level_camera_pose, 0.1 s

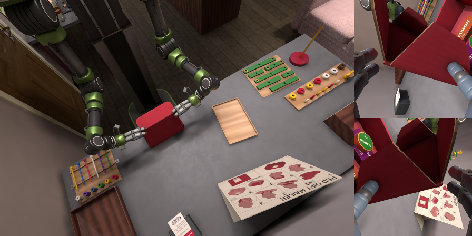R -278 845 302, 90 24 36, 30 -95 -13, 96, tips 0 -58 145, 12 55 147, -12 55 147. L -96 845 408, -80 22 -55, 4 95 32, 95, tips 0 58 146, 12 -55 146, -12 -54 147. Base. Camera 1813, -10 91 41, 99 11 0
R430711326590524536530405487096t500500500i500500500m500500500 L476711352420522445504595532095t500500500i500500500m500500500 B500500500

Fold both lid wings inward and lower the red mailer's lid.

R432712327588536531541409490097t500500501 L474712351424533444511591539094t500498500
